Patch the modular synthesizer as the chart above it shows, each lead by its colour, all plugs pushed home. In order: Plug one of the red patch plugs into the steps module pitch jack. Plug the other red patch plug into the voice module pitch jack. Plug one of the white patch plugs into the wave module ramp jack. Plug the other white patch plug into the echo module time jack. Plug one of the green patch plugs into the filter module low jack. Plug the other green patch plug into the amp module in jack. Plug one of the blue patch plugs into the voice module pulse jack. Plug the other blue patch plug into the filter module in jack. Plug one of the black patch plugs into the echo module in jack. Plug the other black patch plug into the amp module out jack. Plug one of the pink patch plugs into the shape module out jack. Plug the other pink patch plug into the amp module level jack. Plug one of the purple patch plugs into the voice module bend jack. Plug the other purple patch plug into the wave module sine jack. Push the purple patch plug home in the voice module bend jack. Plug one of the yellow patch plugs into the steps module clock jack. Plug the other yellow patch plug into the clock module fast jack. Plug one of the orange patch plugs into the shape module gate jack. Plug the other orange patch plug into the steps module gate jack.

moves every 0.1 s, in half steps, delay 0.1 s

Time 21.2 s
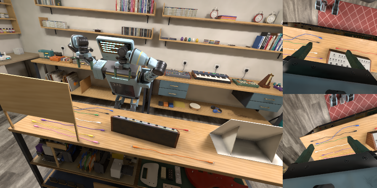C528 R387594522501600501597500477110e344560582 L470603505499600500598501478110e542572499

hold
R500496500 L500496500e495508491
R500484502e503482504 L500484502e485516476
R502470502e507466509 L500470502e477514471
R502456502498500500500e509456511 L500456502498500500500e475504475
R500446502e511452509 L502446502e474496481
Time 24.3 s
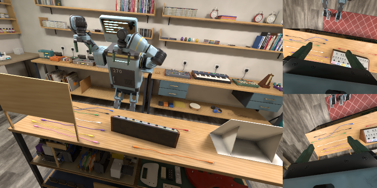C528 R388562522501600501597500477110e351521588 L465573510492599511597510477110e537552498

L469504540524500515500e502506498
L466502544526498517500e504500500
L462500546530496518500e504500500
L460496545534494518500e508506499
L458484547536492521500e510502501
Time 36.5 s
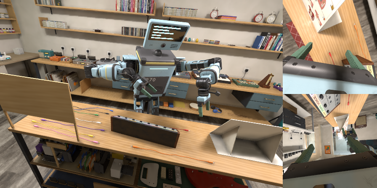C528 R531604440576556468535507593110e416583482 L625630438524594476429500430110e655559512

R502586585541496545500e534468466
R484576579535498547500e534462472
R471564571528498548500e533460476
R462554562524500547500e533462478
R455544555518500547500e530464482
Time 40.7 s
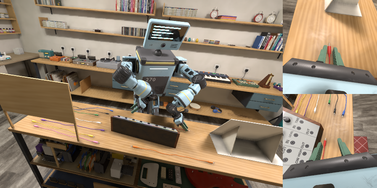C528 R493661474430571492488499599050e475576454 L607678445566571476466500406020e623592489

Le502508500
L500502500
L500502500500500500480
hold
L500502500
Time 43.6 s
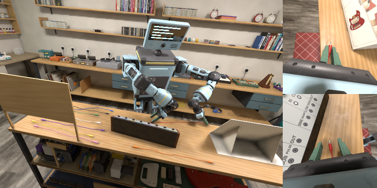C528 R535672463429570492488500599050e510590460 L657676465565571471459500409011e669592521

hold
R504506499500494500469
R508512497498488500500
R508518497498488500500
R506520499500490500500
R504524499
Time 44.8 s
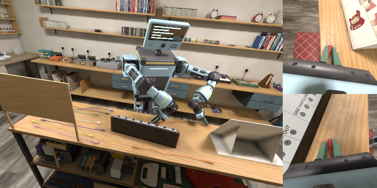C528 R537679462431571486480500598019e513594461 L657676465565571471459500409011e669592521

hold
hold
hold
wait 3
R502472500505490495500e489468493 L498476500507512505500e517494524
R504440500512480487500e470440484 L496450500517526508500e529476542
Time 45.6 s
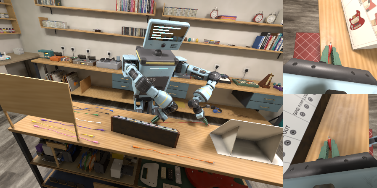C528 R537679463432571486479500598011e512594461 L657675465564571471458501409011e669592521

R504414499519474480500e448422479 L490428499525534511500
R498410498523470479500e432424479 L474424497529540514500
R489414491523468479500e420430482 L441430487530542516500
R480426485523470479500e411444485 L408446479531540514500
R472444478521474480500e408460491 L385462472527536511500
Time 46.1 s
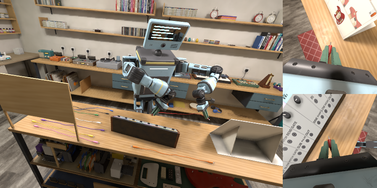C528 R536654461453587485450489586011e492573456 L645656462542586472427515434011e672579526

R469458476518476482500 L373476468523532511500
R467464476514476484500 L369480468521530511500
R466468478514478486500 L370486472521530511500
R468464478516478484500 L369482470521530511500
R467464476516478484500 L369482470521528511500e420494432
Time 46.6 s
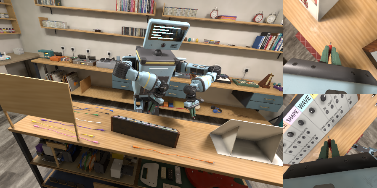C528 R528645455469595489432486572011e473568456 L613651455528594480411518459011e659576510

R465464475516478484500 L369482470519528510500e413494437
R466464478516478486500 L369482470519530510500e408500442
R468462478514478484500 L371482470521530511500e404508448
R468466480514478484500 L375488470523530511500e399516453
R472470482514480488500 L393504471525536513500e406528462
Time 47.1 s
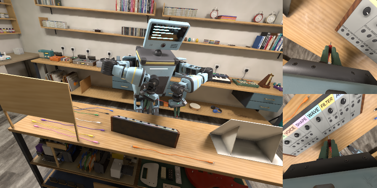C528 R518634448487599500416489553011e449567461 L574646446514599496401514492011e628577491

R479478487513482490500 L417524472526540515500e417542472
R495488495514480486500 L454538478524536515500e440546482
R502496502516476482500 L482542484521530511500
R503500504516476482500 L495534489515522508500
R504502502516478484500 L499524494509514505500
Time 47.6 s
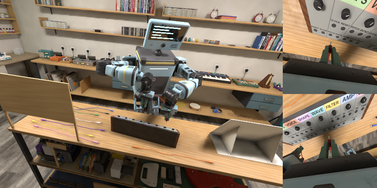C528 R516631447500599513406496534011e442570464 L562654441505599515403501523011e612588486

L500510496
R502500500502496498500 L500504498500502500500
hold
R500500502500500500500
hold
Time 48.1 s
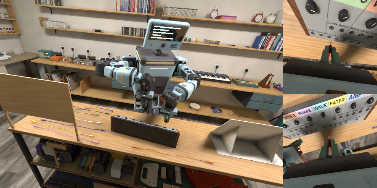C528 R516631447503598517404499528011e441572464 L562656440504599516404500526011e611589486

hold
hold
L505506493
L510514485502498500500
L508520483
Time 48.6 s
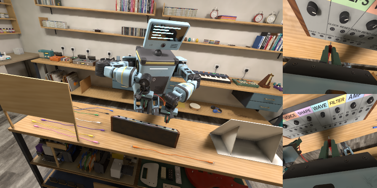C528 R516631447504598517404499528011e441572464 L562657439504599516403500526011e611589486

L502520484
L498520486
L498520486498500500500
L496522485
L496522485
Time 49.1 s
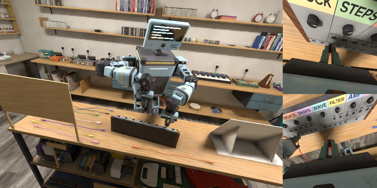C528 R516631448504598517404499528011e441572464 L563661435504598517403500525011e606593486

L498520486
L497516490496500501500
hold
hold
hold
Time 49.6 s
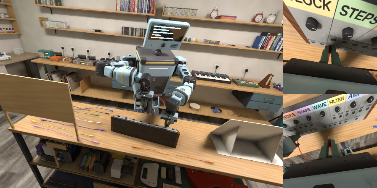C528 R516631448504598517404499528011e441572464 L563662435505598517403500525011e603594486

L499506496
L500500500498500502510
L500498500500500502508
hold
hold
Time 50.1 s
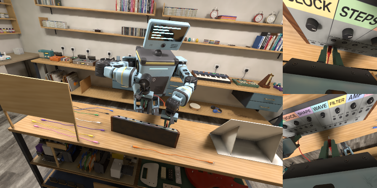C528 R516631447504598517404499528011e441572464 L563662434504598517403499525019e605594486

L502494502
L503472506
L503442510e522460499
L503414510e520444500
R506500499 L507400507e516442502
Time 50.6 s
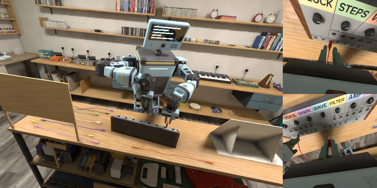C528 R516631447504598517404499528011e441572464 L563650436504599516403499525019e609586486

R535504492 L527408493
R568508486e566494472 L551430482
R595508480502498502500e591494467 L574454473
R608510477e607500469 L585474468
R604524475e606512475 L587482466
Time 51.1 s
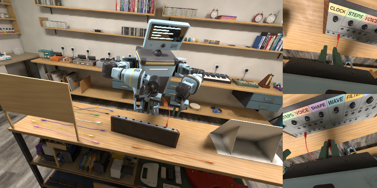C528 R535633443502598518404497527011e460571457 L578633431503599517403499525019e616577487

R588542473e591524483 L582488472
R550562474e558534489 L559492479500500498500
R513568475 L534496488
R493562475 L515502496
R491544475
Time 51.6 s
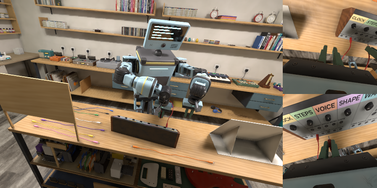C528 R547646437502598518404497527011e473578454 L592631427504598517403499525019e619577488

R496524483
hold
hold
hold
hold
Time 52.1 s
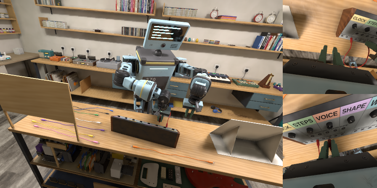C528 R546651434503598518404498527011e474581454 L592631426504598517403500525019e619577488

hold
hold
hold
hold
hold
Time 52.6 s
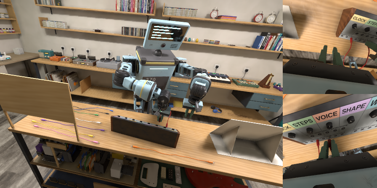C528 R546651434503598518404498527011e474581454 L592631426504598517403500525019e619577488

hold
R501512492500500502500
R500522484500498502500
R498528482
R496526481
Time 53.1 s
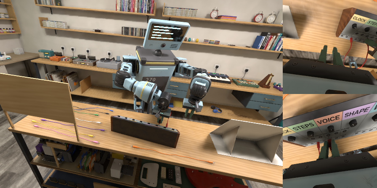C528 R546654432502598518404497526011e476584454 L592631426504598517403500525019e619577488

R496524483498500500500
R496524483
R496522485
hold
R497518490496502501500
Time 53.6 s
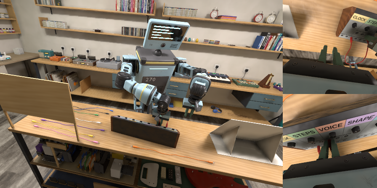C528 R545656430502598519403497526011e477586454 L592631427504599517403500525019e619577488

hold
hold
hold
R499508494
R500502500498500500510e498490500
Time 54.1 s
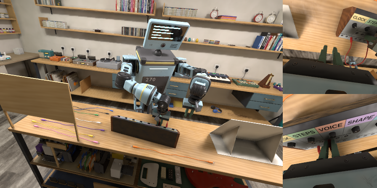C528 R545656430502598518404497526011e476586453 L592631427504598517403500525019e619577488

R500500500500500500508
hold
hold
R502494502
R503468506
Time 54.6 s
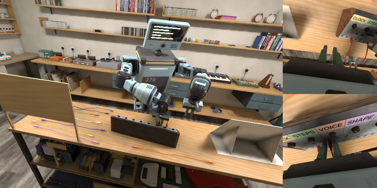C528 R545656430502598519404497526019e476584453 L592631426504598517403500525019e619577488

R502436512 L502502502
R502406512 L504500517
R501398508e495446505 L508500535
R501426504 L517500561
R500464502 L524502582e594488538
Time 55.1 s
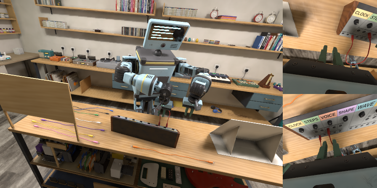C528 R546635432502598518404497526019e475573455 L594631434504599516403500525019e629576491

R500482500 L524502586e589490543
R500484498 L519500577e570492539
R500488500 L513498556
L507502527
hold
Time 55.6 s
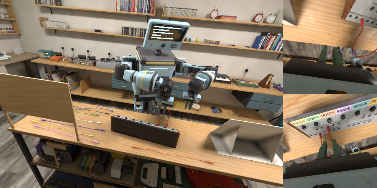C528 R546631433502598518404497526019e475572455 L598631451504599516403500525019e645574499

hold
hold
R500500500 B500499498
B501496493
B502492485
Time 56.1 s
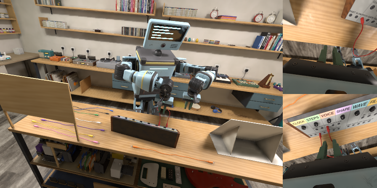C528 R545631432502598518404497527019e473572455 L597631450504599517403500526019e644574498

B503487476
B503483467
B504478460
B504475453
B505472447
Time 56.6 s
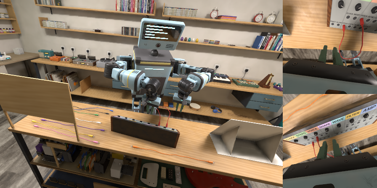C528 R518631428504598518408497539019e450572460 L572631439506599516408500538019e626574481

B505469441
B506466437
B506464434
B506463431
B505462429
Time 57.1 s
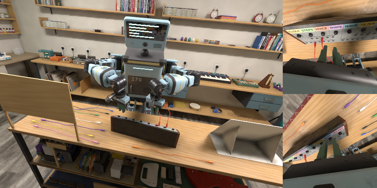C528 R474631429508598517419497558019e419572473 L529631428510598514418500557019e595574460

B505462429
B506463430
B506464432
L502500500 B505465434
B505467438
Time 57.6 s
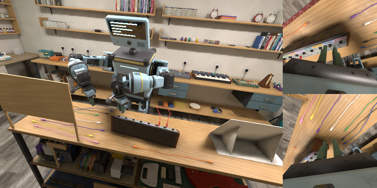C528 R417631446513598514439497579019e374572507 L470631429513598511438500578019e537574439

B505470443
B505473449
B504476455
B504480462
B503484470
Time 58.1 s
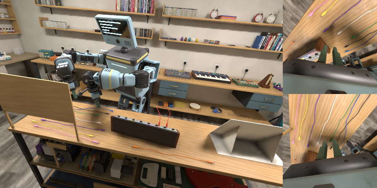C528 R384631465515598511455497589019e353572533 L433631439515598508454500589019e501574436

B502489479
B502493487
hold
hold
hold
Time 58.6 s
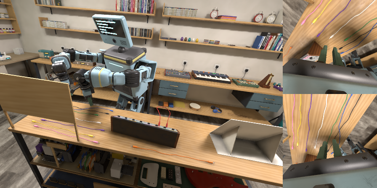C528 R377631470515598510459497591019e349572540 L425631442516598508458500591019e492574436

hold
hold
hold
hold
hold
R500500500499502506500 L500500498494488499500
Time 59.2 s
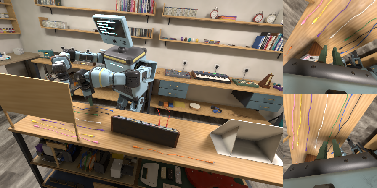C528 R377631470515598511459497591019e349572539 L425631442515599508458500591019e493574436

R498500500499506510500 L500500498486474498500
R496500500496508514500 L500500498480464498500
R494502499496510518500 L500500496476458497500
R490504499498510520500 L500502496476454497500
R486504498498510520515 L502504496476454495515e485482508
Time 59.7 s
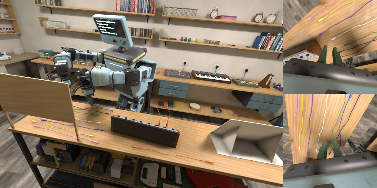C528 R377631470505600508464495593019e350570539 L425631441516599498437512576019e492572437

R478510499496512520500 L504510499474454495500
R466518500496512520500 L504516500474454497500
R450526500498510520500 L504524502476454497500
R440530499498510520500 L503530504476454497500
R430536499496510518500e493506505 L505536507474454497500
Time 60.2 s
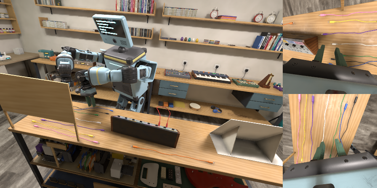C528 R369635470487599505475492596034e350568539 L426635441524596484412528538034e488570439

R424538499496510518500 L507538509474454495500
R421538500496512520500 L507538509476454495500e468510512
R421540500498512520500 L507540509476454497500
R420542498498510520500 L507540509474454497500
R420540498496510520500 L507540509474454497500
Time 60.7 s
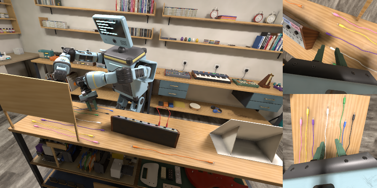C528 R348646470470595505487491599034e348572540 L428645443536590475407535490034e479573442

R421540500496510520500 L507540511476454497500
R421538500496510520500e503520492 L507540511476456497500
R424540499498510520500 L507540511476456497500
R426538499496510520500 L507538511476454497500
R431540502496510520500 L507540511476454497500
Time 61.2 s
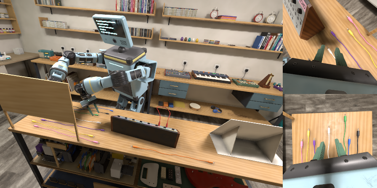C528 R326656470454589506498493600034e348578539 L430656446550582473422529445034e471581446

R439536501496510520500 L505538511474454497500e471530519
R460536499498510520500 L505536509474454497500e473530521
R478534501498510520500 L503534506476454497500e477532519
R488528499496510520500e514536486 L503532504476454497500
R494532501496510520500e514540486 L504534502476458497500
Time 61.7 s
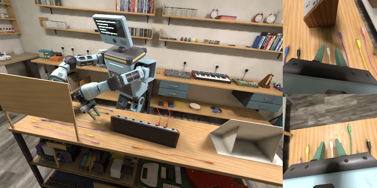C528 R313666470439579508508496600034e351587535 L431666448563575480455514412034e464590451

R498526502496510516500 L502526502480464498500
R500518502499506512500 L502518502486474498500
R500510500 L502510500492486499500
R500504500500502502500
hold
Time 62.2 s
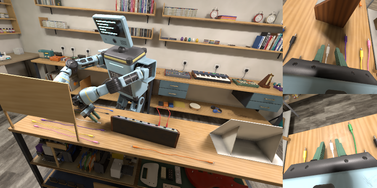C528 R312672470430571511515500599034e354594532 L432672449570571487483500402034e461597455

R500500500500500500500
hold
hold
hold
R504514502500500500484 L501512504502498500484
R508530503 L503522506
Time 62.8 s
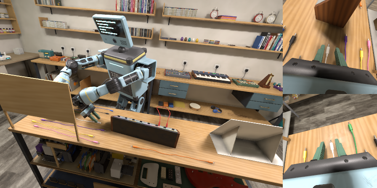C528 R312673471430571511516500599027e355595532 L432673449570571488483500401025e461598455

R508536501 L503530506500498500500
R504530500 L500526502
R500518500 L500516500
L500506500
hold
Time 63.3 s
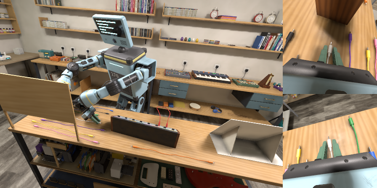C528 R313679471430571511516500599018e357600531 L432678450570571489484500401018e460601456

R500502500500500500482 L500500500500500500482
hold
hold
hold
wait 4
R500468498501494494500 L498468498506510503500
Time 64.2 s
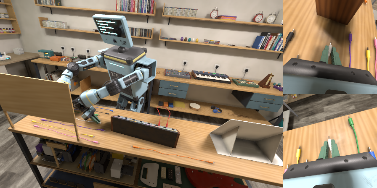C528 R313679471430570511516500599011e357600531 L432678450570571489484500401011e461601456

R502430496503488490500 L498432498511520505500
R502394498506486487500e464416530 L498400498515528506500e526418467
R506384501508482485500e468414534 L500388500517532506500e525400475
R504372500508480483500e471416539 L498378498519534506500e529390481
R506374499508482481500e479424536 L498378498521534507500e531390492
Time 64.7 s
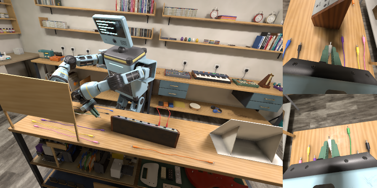C528 R314660470436576507505495600011e349584537 L432659449563576483465509407011e466585450

R527390495509480479500e491436527 L502392496523538507500e537402493
R554406491509476479500 L509408491523542509500e548424488
R584438486511476479500 L516442486525544511500e557456479
R609470483511476479500 L520472482527544511500e560480473
R624490479511476479500 L525492481525544509500e562494471
